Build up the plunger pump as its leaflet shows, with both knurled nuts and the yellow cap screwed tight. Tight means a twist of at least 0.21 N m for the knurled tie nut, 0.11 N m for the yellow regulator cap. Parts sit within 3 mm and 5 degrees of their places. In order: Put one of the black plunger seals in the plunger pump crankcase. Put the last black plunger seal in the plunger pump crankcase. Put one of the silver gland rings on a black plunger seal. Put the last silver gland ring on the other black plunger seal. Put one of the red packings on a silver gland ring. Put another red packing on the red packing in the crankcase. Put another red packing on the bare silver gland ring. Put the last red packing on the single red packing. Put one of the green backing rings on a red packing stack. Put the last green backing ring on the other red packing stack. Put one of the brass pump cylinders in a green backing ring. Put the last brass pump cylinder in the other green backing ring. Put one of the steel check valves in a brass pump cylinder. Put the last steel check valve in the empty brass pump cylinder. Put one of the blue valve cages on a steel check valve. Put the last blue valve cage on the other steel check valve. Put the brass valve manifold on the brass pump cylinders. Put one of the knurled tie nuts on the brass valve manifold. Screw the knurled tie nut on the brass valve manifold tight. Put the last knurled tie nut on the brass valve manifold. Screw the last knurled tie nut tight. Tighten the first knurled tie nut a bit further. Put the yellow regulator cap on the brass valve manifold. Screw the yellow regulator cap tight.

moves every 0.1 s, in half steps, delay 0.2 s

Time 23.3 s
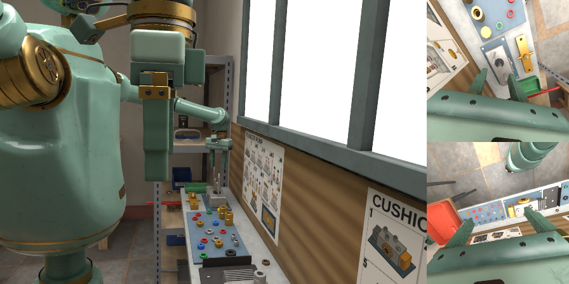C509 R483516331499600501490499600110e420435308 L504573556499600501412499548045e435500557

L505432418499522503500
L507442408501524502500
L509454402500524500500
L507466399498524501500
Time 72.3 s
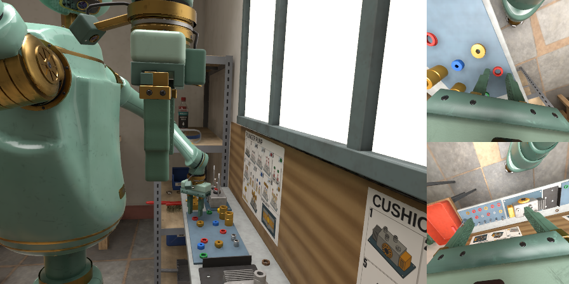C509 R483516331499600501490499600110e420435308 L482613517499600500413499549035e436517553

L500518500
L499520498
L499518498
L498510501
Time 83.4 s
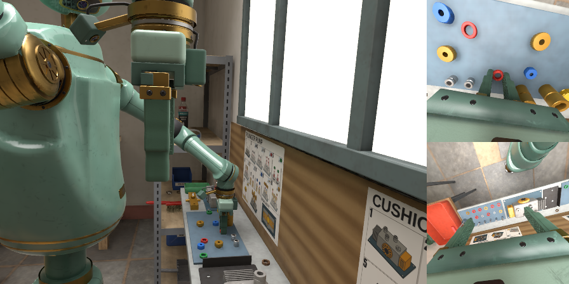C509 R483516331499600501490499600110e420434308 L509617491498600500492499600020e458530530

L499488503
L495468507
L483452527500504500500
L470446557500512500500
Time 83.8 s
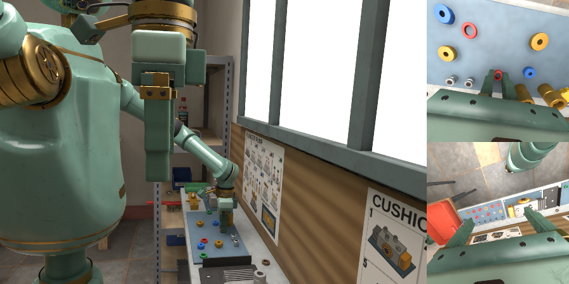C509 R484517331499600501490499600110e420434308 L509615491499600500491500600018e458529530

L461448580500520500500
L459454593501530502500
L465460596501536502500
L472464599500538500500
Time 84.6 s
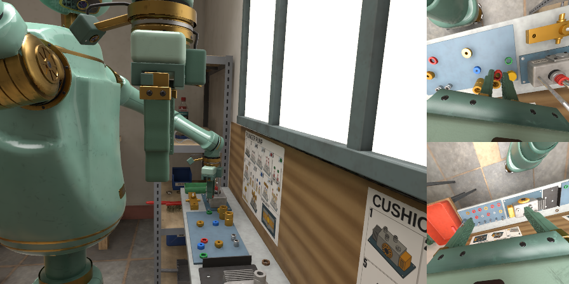C509 R483516331499600501490499600110e420434308 L497596527499600501531500595018e438513553

L500472605500536500500
L505472606500538500500
L512476607502536499500
L519480608502532499500e514492497
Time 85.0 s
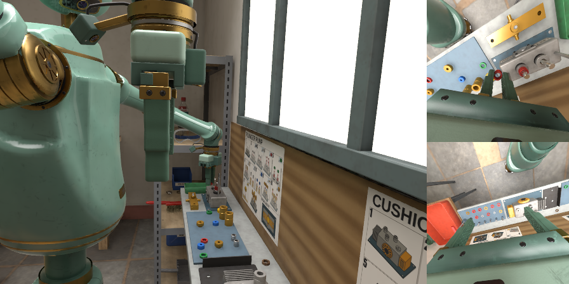C509 R483516331499600501490499600110e420434308 L496590550498600500556501583018e430507557

L520490596502524499500
L521502577502514499500
L518516550
L510524522
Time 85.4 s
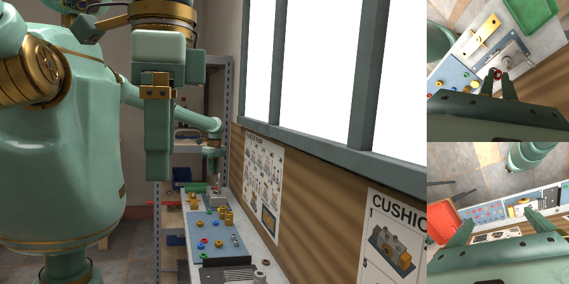C509 R483516331499600501490499600110e420434308 L499586571499600500572501569018e433506557

L505520504
L502510499
hold
hold
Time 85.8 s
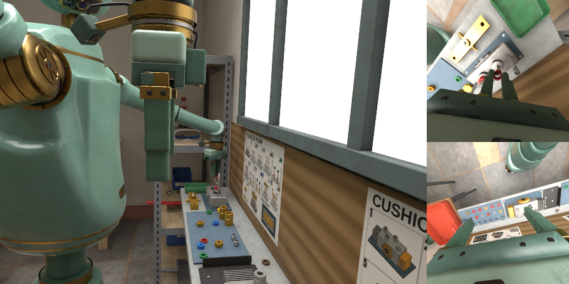C509 R484516331499600501490499599110e420434308 L501590576499600500573501568018e438510554

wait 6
L500500500
L501504497
L501508497
L500510500
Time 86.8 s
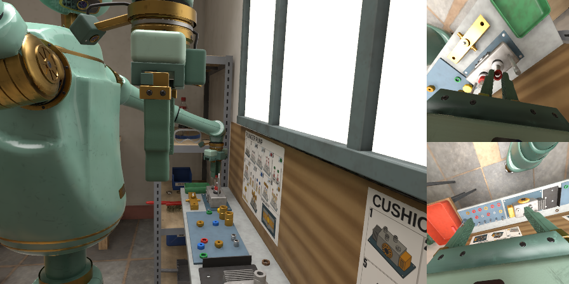C509 R483516331499600501490499600110e420434308 L501591576499600501573500568018e438510554

hold
hold
L498500501501500502505
hold
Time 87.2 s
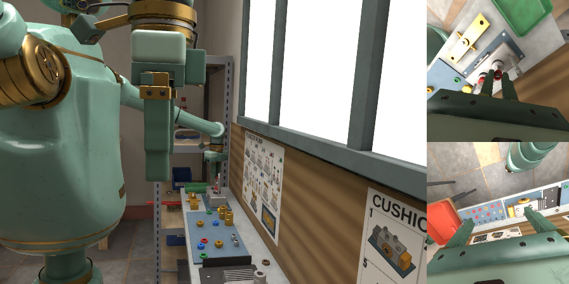C509 R483516331499600501490499600110e420434308 L501592576499600501573501568018e439511553

L500500500
hold
hold
L500502500
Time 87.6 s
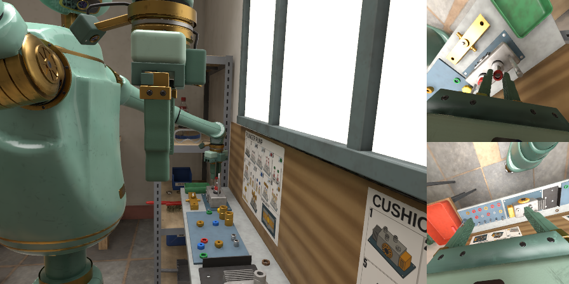C509 R484516331499600501490499600110e420434308 L501593576498600501573501568023e439511553

L500506500
L500512500
L500518500
L500526500
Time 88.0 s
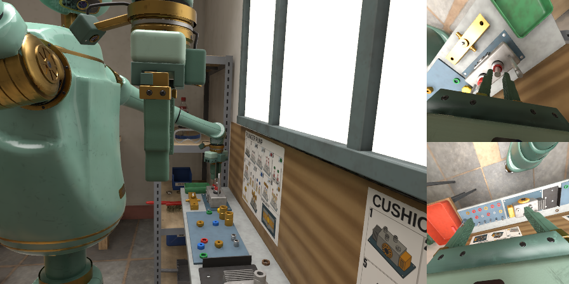C509 R483516331499600501490499600110e420434308 L501593576498600501573501568023e439511553

L500532500
L500528500
L500518500
L500512500
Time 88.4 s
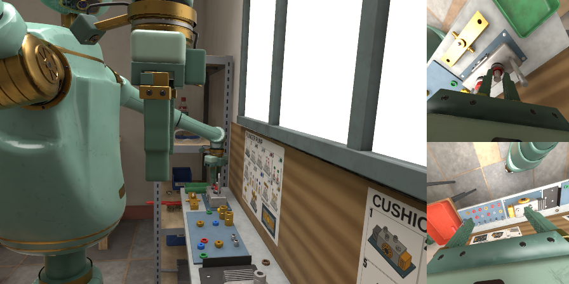C509 R483516331499600501490499600110e420434308 L501599576498600501573501568023e441514551

hold
hold
L500512500500500500512
hold
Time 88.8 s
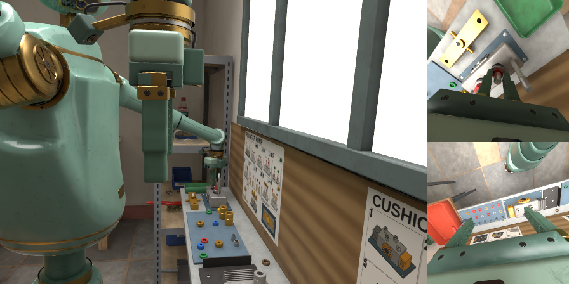C509 R483517330499600501490499599110e420434308 L501600576498600501573501568023e442515550

hold
hold
L497484499
L497464499
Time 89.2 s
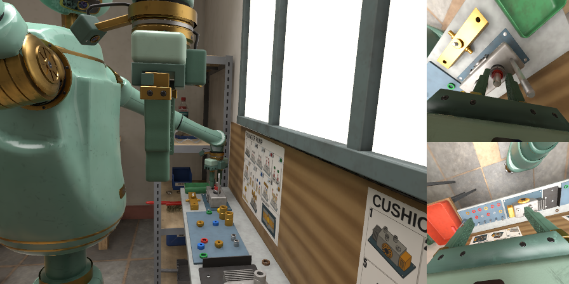C509 R484517331499600501490499600110e420434308 L502602576498600501573501568035e442516550

L499440494
L499416485500502500500
L495404473500504500500
L494402460500506500500
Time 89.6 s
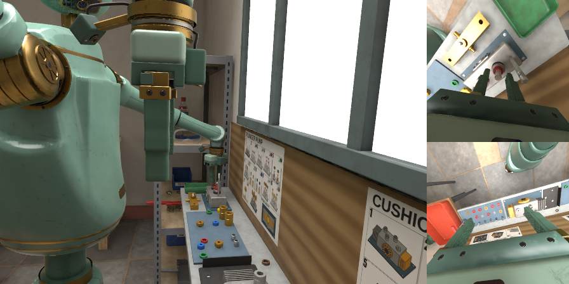C509 R484516331499600501490499600110e420434308 L501592575498600501573501568035e437509554

L494408446498506501500
L493414436498508501500
L491424425498508501500
L490434414499508503500
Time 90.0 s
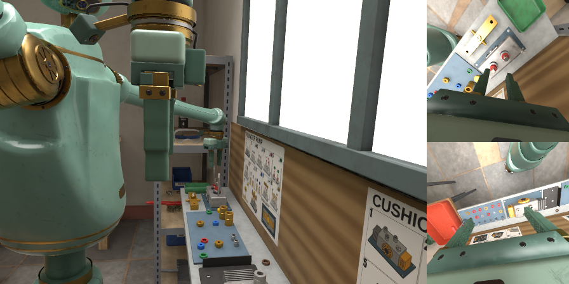C509 R483516331499600501490499600110e420434308 L501574567499600501576500565035e431503558

L491446407499510503500e501480502
L491460403498510501500e511486499
L491474398498510501500e514494497
L490486394498510501500e527498492
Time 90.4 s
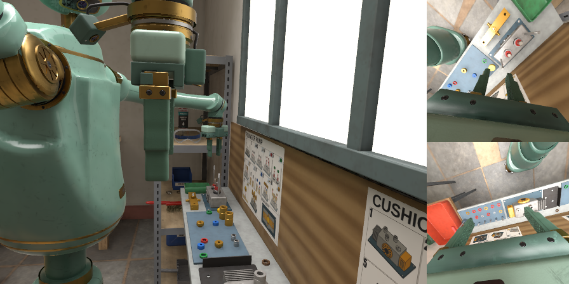C509 R483516331499600500490499600110e420434308 L499560549499600502580500560035e429498559

L489498392499508503500e533506489
L489510392499508503500e542512484
L491524396498510501500
L493534399498510501500
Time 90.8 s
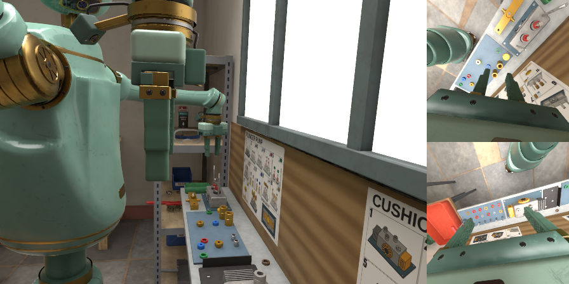C509 R483516331499600500490499600110e420434308 L497556527499600502584500555035e434497558

L492544405498510501500
L492554409498510501500
L493562415497508499500
L494570421497508499500
